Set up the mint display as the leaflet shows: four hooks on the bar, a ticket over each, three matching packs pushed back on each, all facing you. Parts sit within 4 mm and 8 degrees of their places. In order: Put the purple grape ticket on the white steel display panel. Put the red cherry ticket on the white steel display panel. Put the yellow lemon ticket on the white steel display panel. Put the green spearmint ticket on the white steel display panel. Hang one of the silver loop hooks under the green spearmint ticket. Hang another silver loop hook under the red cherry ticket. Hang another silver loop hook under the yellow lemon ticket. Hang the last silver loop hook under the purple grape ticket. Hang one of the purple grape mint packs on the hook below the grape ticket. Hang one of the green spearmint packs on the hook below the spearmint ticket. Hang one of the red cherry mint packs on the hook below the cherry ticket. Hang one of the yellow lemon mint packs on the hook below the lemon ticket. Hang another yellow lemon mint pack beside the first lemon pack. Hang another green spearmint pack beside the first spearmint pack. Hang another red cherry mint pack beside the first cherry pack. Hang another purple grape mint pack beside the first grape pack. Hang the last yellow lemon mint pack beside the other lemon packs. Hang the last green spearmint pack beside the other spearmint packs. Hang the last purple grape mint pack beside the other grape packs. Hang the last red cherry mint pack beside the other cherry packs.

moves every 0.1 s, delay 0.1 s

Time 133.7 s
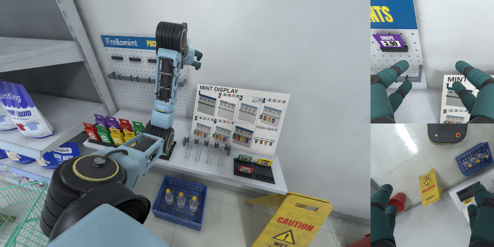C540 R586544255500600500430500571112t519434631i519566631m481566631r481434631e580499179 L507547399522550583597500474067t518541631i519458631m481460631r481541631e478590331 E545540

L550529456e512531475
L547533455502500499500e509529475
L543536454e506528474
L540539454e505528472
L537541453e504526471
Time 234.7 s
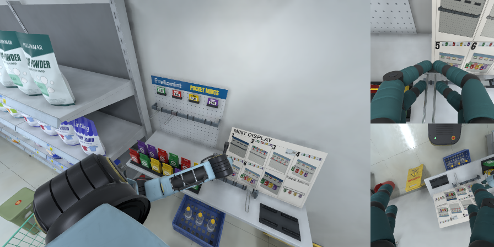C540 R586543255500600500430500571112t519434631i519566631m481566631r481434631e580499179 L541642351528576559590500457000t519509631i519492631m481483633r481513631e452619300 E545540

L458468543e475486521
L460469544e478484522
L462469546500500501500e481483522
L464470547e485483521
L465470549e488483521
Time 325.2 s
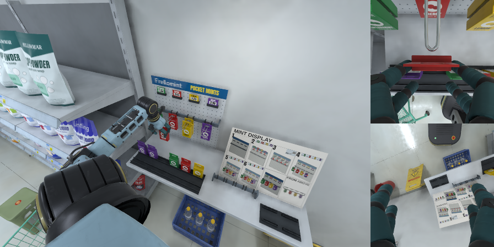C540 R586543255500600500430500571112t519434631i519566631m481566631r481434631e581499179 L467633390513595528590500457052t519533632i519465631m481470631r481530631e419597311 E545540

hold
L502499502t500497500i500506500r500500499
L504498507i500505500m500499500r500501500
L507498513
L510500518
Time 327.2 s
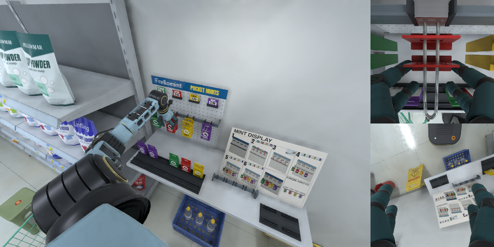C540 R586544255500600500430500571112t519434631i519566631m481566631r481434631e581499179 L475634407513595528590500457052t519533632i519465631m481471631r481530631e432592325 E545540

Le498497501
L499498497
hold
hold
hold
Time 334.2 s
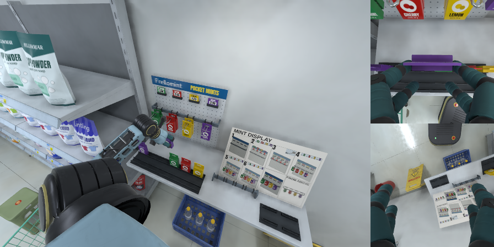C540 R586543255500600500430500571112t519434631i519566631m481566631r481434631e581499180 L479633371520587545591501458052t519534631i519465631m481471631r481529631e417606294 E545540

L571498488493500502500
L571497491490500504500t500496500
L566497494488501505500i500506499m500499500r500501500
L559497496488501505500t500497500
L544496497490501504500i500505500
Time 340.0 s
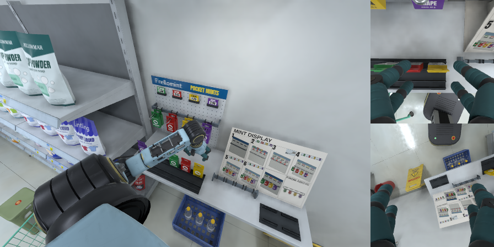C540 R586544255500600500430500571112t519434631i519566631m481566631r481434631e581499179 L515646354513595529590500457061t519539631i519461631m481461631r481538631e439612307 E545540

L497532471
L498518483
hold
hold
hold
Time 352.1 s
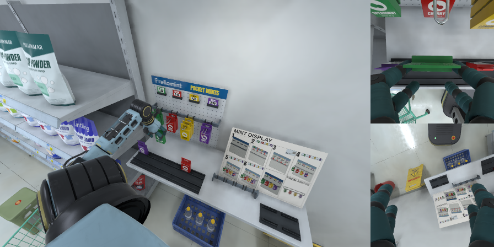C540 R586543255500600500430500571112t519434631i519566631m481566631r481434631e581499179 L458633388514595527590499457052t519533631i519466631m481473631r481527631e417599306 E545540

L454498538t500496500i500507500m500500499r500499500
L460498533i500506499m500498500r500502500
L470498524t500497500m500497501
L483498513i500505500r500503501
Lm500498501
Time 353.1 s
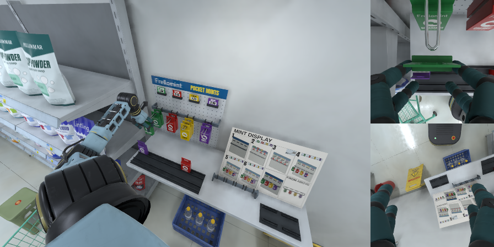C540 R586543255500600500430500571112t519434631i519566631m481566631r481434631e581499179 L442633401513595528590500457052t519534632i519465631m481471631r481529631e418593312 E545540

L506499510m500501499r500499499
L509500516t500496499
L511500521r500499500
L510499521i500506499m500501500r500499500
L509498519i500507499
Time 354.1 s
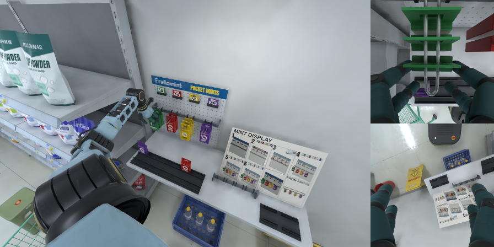C540 R586543255500600500430500571112t519434631i519566631m481566631r481434631e581499179 L448634413513595528590500457052t519534631i519466631m481472630r481528631e425588323 E545540

Lr500501500
Lt500497500
Li500506500
hold
Lt500495499i500507499m500501500r500499500
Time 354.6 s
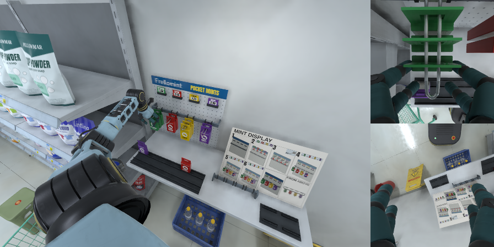C540 R586543255500600500430500571112t519434631i519566631m481566631r481434631e581499179 L448635413513595528590500457052t519534631i519466631m481472630r481528631e425588323 E545540

Li500508499m500502500r500498500
hold
L500498497m500501500
Lt500496500i500506499m500499500r500501500
Lt500497500
Li500505499m500498500r500502500
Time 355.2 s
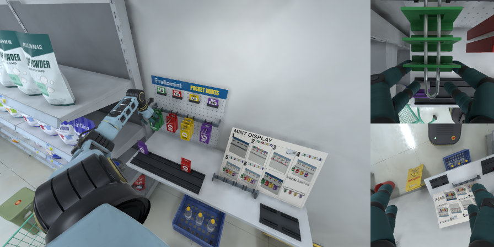C540 R586543255500600500430500571112t519434631i519566631m481566631r481434631e581499179 L448634413513595528590500457052t519534631i519466631m481473630r481527631e425588323 E545540

Li500505500
hold
Lt500496499i500507499m500501500r500499500
Lt500498500i500504500m500501500r500499500
Lt500501500i500500499m500501500r500499500
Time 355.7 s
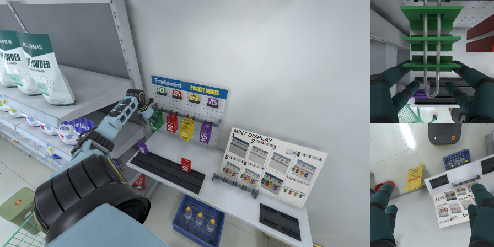C540 R586543255500600500430500571112t519434631i519566631m481566631r481434631e581499179 L448634413513595528590500457052t519534631i519465631m481472630r481528631e425588323 E545540

Lt500502500i500498500m500497500r500503500
Lt500504500i500496500m500495500r500505500
Lt500506500i500494500m500490500r500510500
Lt500504500i500496500
Lt500501500i500499500
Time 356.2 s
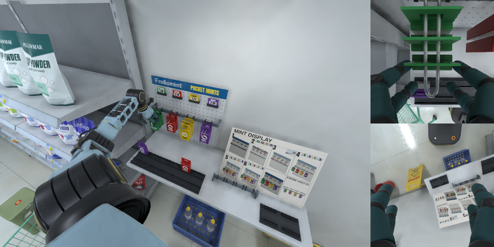C540 R586543255500600500430500571112t519434631i519566631m481566631r481434631e581499179 L448634413513595528590500457062t519539631i519461631m481466630r481534631e425588323 E545540

Lm500497501r500504501
Lm500498501
L500499498
L498499493
L494497484
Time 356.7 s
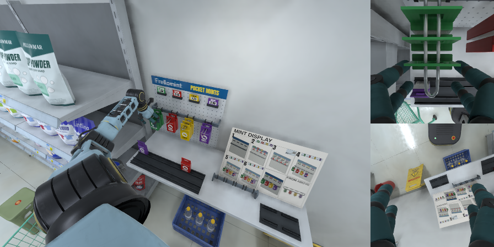C540 R586543255500600500430500571112t519434631i519566631m481566631r481434631e581499179 L448634413513595528590500457062t519539631i519461631m481461631r481539631e425588322 E545540

L488498472
L481501460
L474510455e476517459
L468523457
L466535464
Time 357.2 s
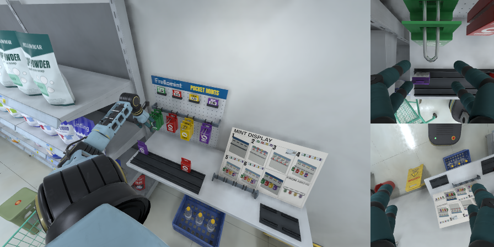C540 R586543255500600500430500571112t519434631i519566631m481566631r481434631e581499179 L441636400514595529590500457062t519539631i519461631m481461631r481539632e416595309 E545540

L465544469
L468545474
L472540478
L479529483
L488516489
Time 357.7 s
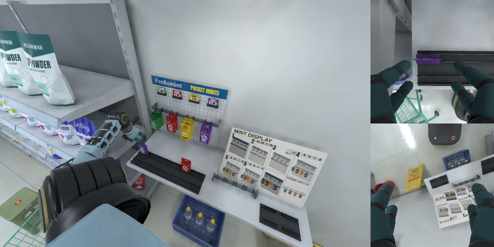C540 R586544255500600500430500571112t519434631i519566631m481566631r481434631e581499179 L428653389514595528590500457062t519539631i519461631m481461631r481539632e414601297 E545540

hold
hold
hold
hold
hold
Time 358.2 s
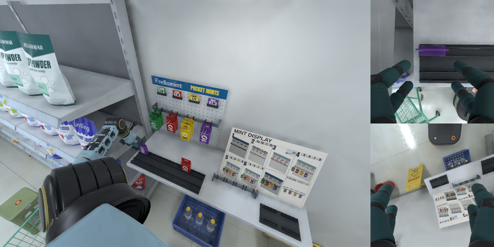C540 R586544255500600500430500571112t519434631i519566631m481566631r481434631e581499179 L426656388513595528590500457062t519539631i519461631m481461631r481539632e414601296 E545540

hold
L501507501
L502517504
L504525507
L504529508
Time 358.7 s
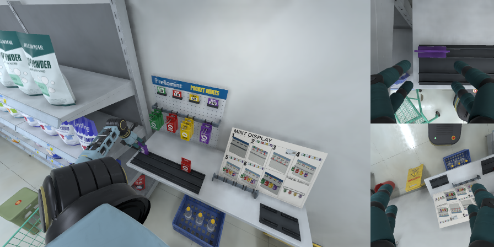C540 R586544255500600500430500571112t519434631i519566631m481566631r481434631e581499180 L427661389513595528590500457062t519539631i519461631m481461631r481539632e416602298 E545540

L505529508
L504527507
L503518504
hold
hold
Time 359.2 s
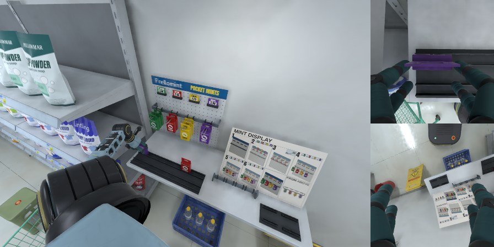C540 R586544255500600500430500571112t519434631i519566631m481566631r481434631e581499179 L428671392513595528590500457062t519539631i519461631m481461631r481539632e420604301 E545540

hold
hold
Lt500495500i500505500m500505500r500495500
hold
Lt500495500i500505500
Lt500499500i500501500m500501500r500499500
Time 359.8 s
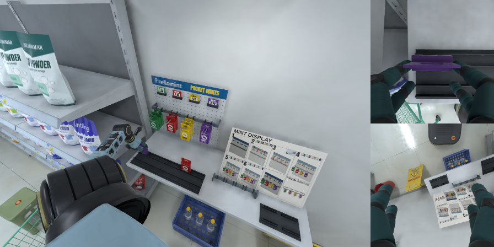C540 R586544255500600500430500571112t519434631i519566631m481566631r481434631e581499179 L428671392513595528590500457054t519535631i519464631m481465631r481535632e420604301 E545540

Lt500492499i500512498m500511498r500489498
Lt500485497i500523495m500522495r500478495
L500493499t500482496i500528493m500527493r500473493
L500483499t500487497i500522495m500514496r500486496
L500468499t500487498i500519497m500503500r500497500e488491498
L500454499t500490499i500515498m500492503r500508503
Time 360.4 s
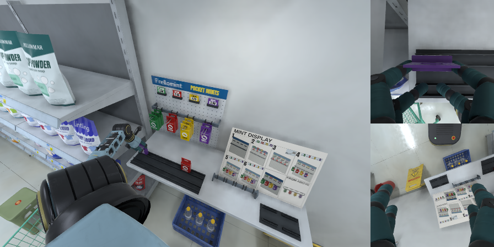C540 R586544255500600500430500571112t519434631i519566631m481566631r481434631e581499179 L428668392513595528590500457050t519532631i519466631m481488626r481512626e418603301 E545540

L500442499t500493499i500512498m500489503r500511503
L500435499t500495500i500510499m500489503r500511503
L505435497t500496500i500508499m500491502r500509502
L513439495i500507499m500494501r500507501
L528455490t500496500i500506500m500495501
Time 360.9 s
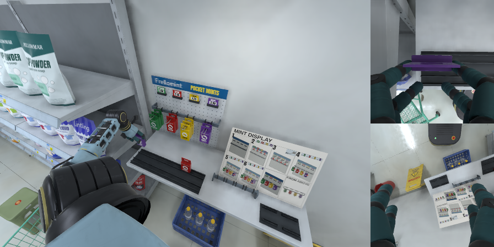C540 R586543255500600500430500571112t519434631i519566631m481566631r481434631e581499179 L429644392513595529590500457052t519533631i519465631m481476630r481525630e413598300 E545540

L544479486r500504501e500500500
L557499482i500505500m500497501
L563509480t500497499
L566510479i500505499m500498500r500502500
L567508479
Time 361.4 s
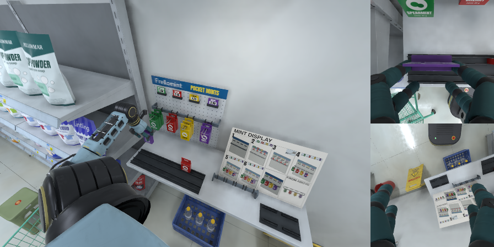C540 R586543255500600500430500571112t519434631i519566631m481566631r481434631e581499179 L448638386512595528590501457052t519533631i519465632m481471631r481529631e415600300 E545540

L567505479t500497500
L567502479t500496500i500507499m500501500r500499500e515506514
L567499479t500495500i500509499m500503500r500496500e517505517
L567496479t500494499i500510499m500504499r500496499e521505520
L567493479i500509499e527506522
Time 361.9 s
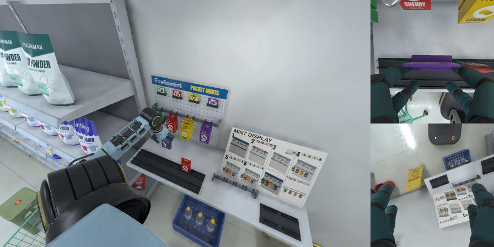C540 R586543255500600500430500571112t519434631i519566631m481566631r481434631e581499179 L476640378512595528591501458052t519533631i519465631m481472631r481529631e421602306 E545540

L567490479t500496500i500507500m500500499r500500499
L566487479i500506499m500498500r500502500
L566485479t500497500
L561484481m500498501r500502501
L553484483i500505500m500498501
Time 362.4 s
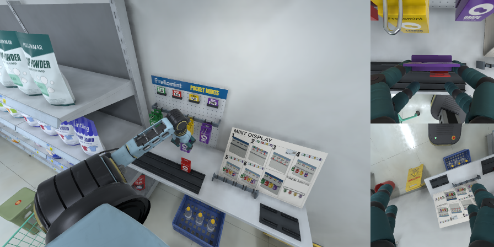C540 R586543255500600500430500571112t519434631i519566631m481566631r481434631e580499179 L504636369512595528591501457052t519533632i519465631m481472630r481528630e437606315 E545540

L539488487
L523492492r500501500
L509496496
hold
hold
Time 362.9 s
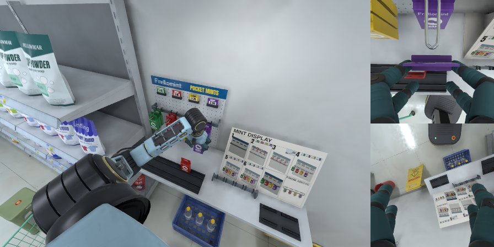C540 R586544255500600500430500571112t519434631i519566631m481566631r481434631e580499179 L516633366513595528590500457052t519533632i519465632m481470631r481530631e445607318 E545540

Li500506499m500501500r500499500
Li500507499
hold
hold
L499500500i500506500
hold
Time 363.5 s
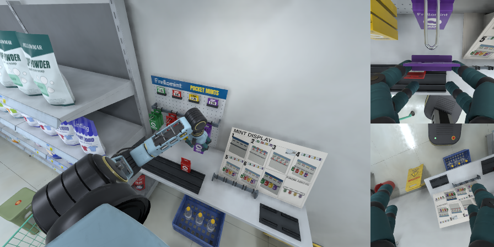C540 R586544255500600500430500571112t519434631i519566631m481566631r481434631e580499179 L516633366513595528590500457052t519533632i519465631m481471631r481529631e445607318 E545540

Li500505500m500499500r500501500
Li500505499
hold
hold
L502499504
L506499510i500506500m500501500r500499500
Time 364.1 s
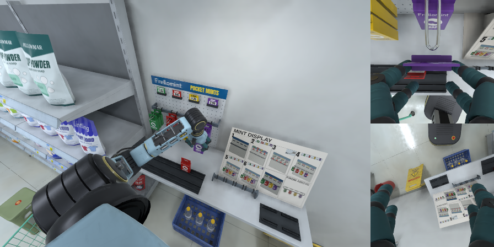C540 R586543255500600500430500571112t519434631i519566631m481566631r481434631e580499179 L516633366513595528590500457052t519533632i519465631m481470631r481530631e445607318 E545540

L509500517
L511501521
L510500521
L509499518i500506499
L507499514
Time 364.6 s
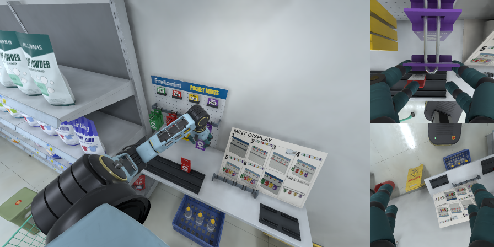C540 R586544255500600500430500571112t519434631i519566631m481566631r481434631e580499179 L520633374513595527590500457052t519533632i519465632m481471631r481529631e452605321 E545540

L505499511i500505499m500499500r500501500
L503501507
L501502503
L500502500
hold
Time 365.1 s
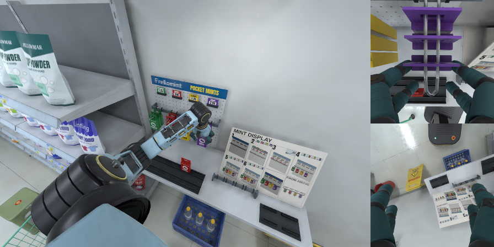C540 R586543255500600500430500571112t519434631i519566631m481566631r481434631e580499179 L522634378513595528590500457052t519533632i519465631m481470631r481530631e454605322 E545540

Li500506500m500501500r500499500
hold
hold
Lt500498500i500503500
Lt500499500i500500499m500499500r500501500
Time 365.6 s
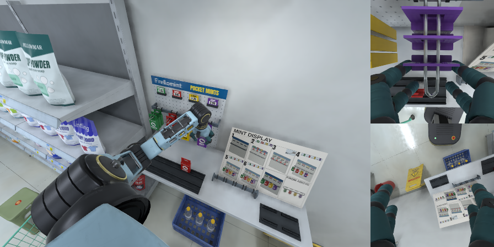C540 R586543255500600500430500571112t519434631i519566631m481566631r481434631e580499179 L522634378513595528590500457052t519533632i519465632m481471631r481529631e454605322 E545540

Lt500502500i500498500m500497500r500503500
Lt500505500i500496500m500495500r500505500
Lt500507500i500494500m500491500r500509500
Lt500504500i500496500
Li500500499
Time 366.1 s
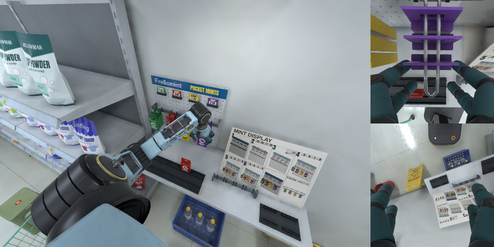C540 R586543255500600500430500571112t519434631i519566631m481566631r481434631e580499179 L522634378513595528590500457062t519539632i519460632m481465631r481535631e454605322 E545540

hold
Li500502500
Li500501500
L497499493
L493498483e488501497
